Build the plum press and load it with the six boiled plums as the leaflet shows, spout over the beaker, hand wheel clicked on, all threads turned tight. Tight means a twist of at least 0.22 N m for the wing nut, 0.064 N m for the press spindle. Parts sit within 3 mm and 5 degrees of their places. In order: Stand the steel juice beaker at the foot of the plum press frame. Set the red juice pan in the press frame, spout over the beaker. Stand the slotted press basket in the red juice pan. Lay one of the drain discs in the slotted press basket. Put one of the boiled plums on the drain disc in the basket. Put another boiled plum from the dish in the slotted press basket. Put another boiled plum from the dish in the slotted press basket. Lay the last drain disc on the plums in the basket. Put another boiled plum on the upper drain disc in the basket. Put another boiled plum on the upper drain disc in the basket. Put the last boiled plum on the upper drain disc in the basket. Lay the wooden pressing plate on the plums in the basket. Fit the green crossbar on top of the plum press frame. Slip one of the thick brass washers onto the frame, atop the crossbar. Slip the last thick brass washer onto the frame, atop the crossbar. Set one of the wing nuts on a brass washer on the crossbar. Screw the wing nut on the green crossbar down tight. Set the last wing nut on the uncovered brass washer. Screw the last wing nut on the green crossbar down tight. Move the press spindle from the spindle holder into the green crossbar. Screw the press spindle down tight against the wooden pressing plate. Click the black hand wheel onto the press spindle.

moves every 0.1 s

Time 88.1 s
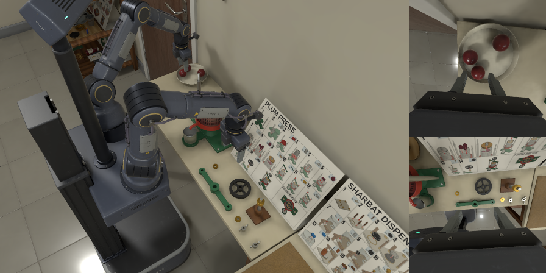C551 R524754437500600500552500415074e462659405 L472798606500600500552500414049e432689560

L500517498
L499519498
L499516499
L499510500
hold
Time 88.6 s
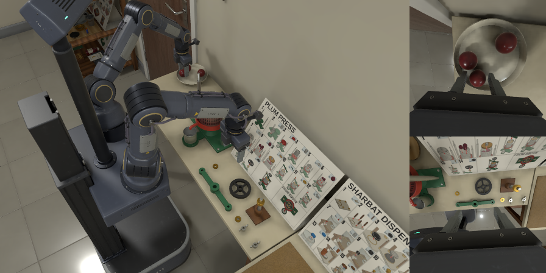C551 R524754437500600500552500415074e462659405 L472806606500600500552500414049e435693562

hold
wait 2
L499499499500500500497
L499499499500500500496
hold
L499499500501500500497
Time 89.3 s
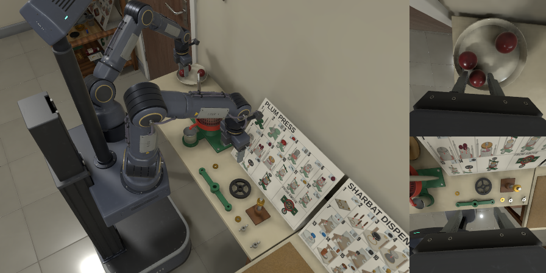C551 R524754437500600500552500415074e462659405 L472806606500600500552500414042e435693562

hold
L500499499500500500497
hold
hold
L499498500
L499490500500500500497
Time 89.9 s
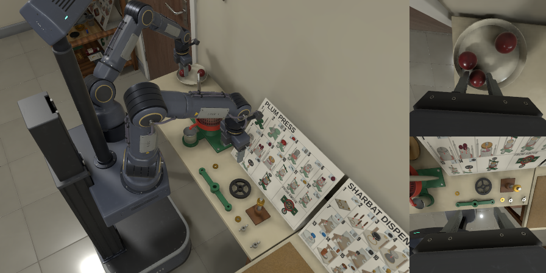C551 R524754437500600500552500415074e462659405 L472806606500600500552500414039e435693562

L500480498500499500496
L505470490500496500509
L510465481500492500497
L517464472500489500496
L521465465500487500509
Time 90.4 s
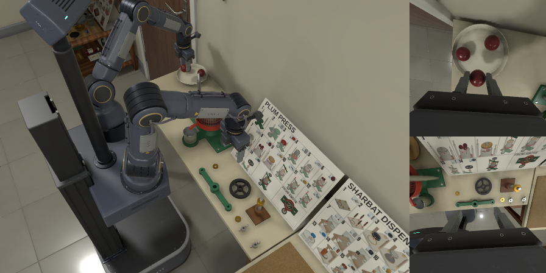C551 R524754437500600500552500415074e462659405 L476792599500600500560500420038e433684554

L524468461500487500500
L524470460500487500509
L524472460500487500497
L525472458499487500500
L525473458499487500500
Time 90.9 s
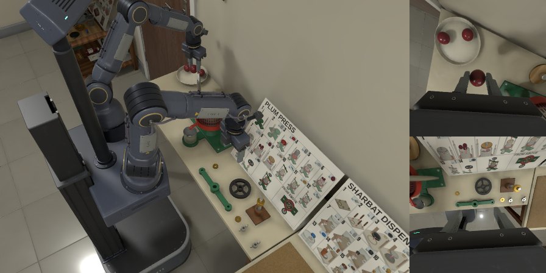C551 R524754437500600500552500415074e462659405 L488777579500600500577500436038e435675540

L525473457500487500509
L523473458500486500497
L523474457500486500496
L523474457499487500509
L521475456499487500509
